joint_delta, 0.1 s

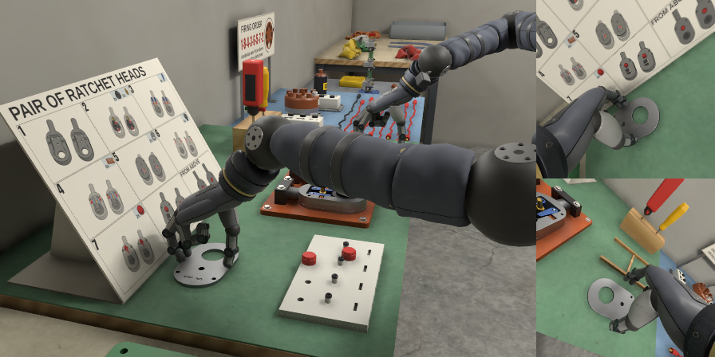R joints 80 77 -94 131 44 -63 67, 458 -287 39, 1 0 -100, 100 -1 1, 84, tips 15 -2 124, 24 96 126, 6 97 125, -10 40 66, -22 39 60. L joints 69 52 -75 84 55 -56 38, 658 318 19, 1 0 -100, -100 0 -1, 58, tips 13 -13 125, 23 -85 126, 7 -88 125, -10 -40 58, -21 -40 53. Torso joints 682. Base. Camera 366 967 422, 27 -89 -37, -96 -29 0

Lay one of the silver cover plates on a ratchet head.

R500500500500500500500499t500500500i500500500m500500500r500500500l500500500 L502499500499502497498485t504467492i499515499m500518497r500497498l500498498 B500500500
